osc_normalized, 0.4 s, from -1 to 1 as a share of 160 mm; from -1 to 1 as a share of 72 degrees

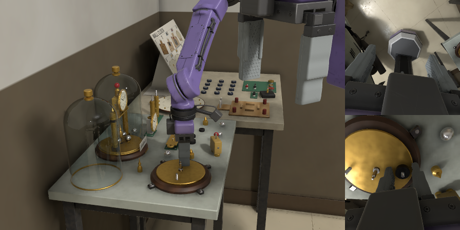R 392 -381 36, 0 0 -100, -42 -91 0, 34. L 531 125 414, 0 0 -100, 0 -100 0, 94. Base. Camera 836 473 551, -40 -84 -37, -90 44 -2

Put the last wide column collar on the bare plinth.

[-0.042, -0.061, 0.260, 0.000, 0.000, 0.000, 0.28, 0.000, 0.000, 0.000, 0.000, 0.000, 0.000, -1.00, 0.000, 0.000, 0.000]
